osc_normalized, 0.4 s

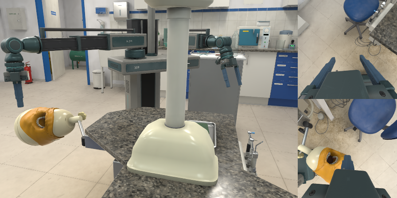R 353 -845 869, 14 -1 -99, -12 -99 0, 0. L 570 170 889, 42 1 -91, 0 -100 -1, 80. Camera 1397 -810 1160, -84 46 -28, 48 88 0

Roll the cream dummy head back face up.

[-0.002, 0.001, -0.078, 0.000, 0.000, 0.000, 1.00, -0.003, -0.002, -0.083, 0.000, 0.000, 0.000, -1.00]
